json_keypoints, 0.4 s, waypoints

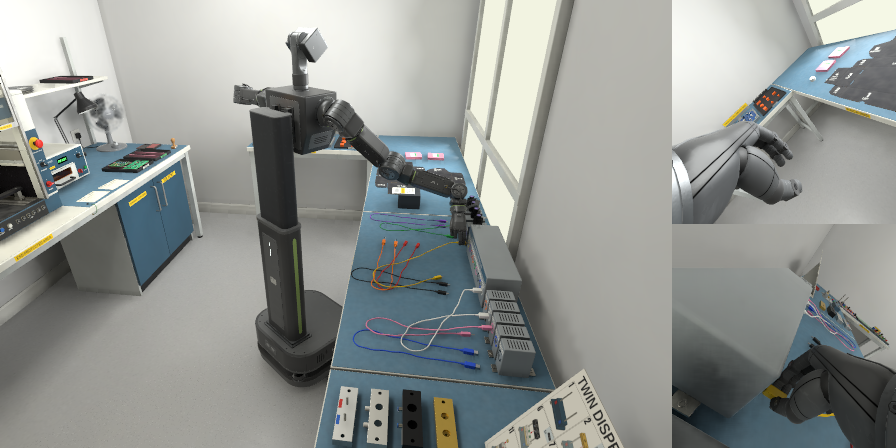R 342 -641 859, 5 -8 -100, -81 -58 1, 7, tips 12 29 104, 19 48 105, 6 49 105, -9 35 47, -18 35 42. L 421 380 1102, 4 -8 -100, -89 -46 0, 25, tips 13 -21 105, 20 -59 106, 5 -59 105, -8 -33 55, -18 -32 50. Base. Camera -994 -1365 1698, 59 66 -46, 74 -67 -1
{"right": {"points": [335.4, -630.9, 978.3, 352.5, -632.9, 858.8, 330.6, -648.4, 859.0], "thumb": [12.4, 28.8, 104.1], "index": [19.1, 47.6, 105.2], "middle": [6.1, 48.8, 104.6], "ring": [-8.7, 35.3, 47.1], "little": [-18.3, 35.4, 42.4]}, "left": {"points": [416.8, 389.7, 1221.3, 401.0, 369.8, 1101.8, 441.1, 390.4, 1101.6], "thumb": [12.8, -20.8, 104.9], "index": [20.3, -58.6, 105.5], "middle": [5.1, -58.6, 105.1], "ring": [-8.4, -33.4, 55.3], "little": [-18.0, -32.4, 50.3]}, "base": [0.0, 0.0, 0.000]}

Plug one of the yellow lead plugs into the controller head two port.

{"right": {"points": [339.7, -636.3, 978.3, 354.4, -640.2, 858.9, 338.1, -651.8, 858.9], "thumb": [15.2, 48.1, 96.3], "index": [18.0, 37.1, 101.3], "middle": [4.7, 40.6, 100.6], "ring": [-8.9, 35.5, 47.0], "little": [-18.0, 35.4, 42.2]}, "left": {"points": [416.9, 390.0, 1221.1, 401.1, 370.1, 1101.6, 441.2, 390.8, 1101.4]}}
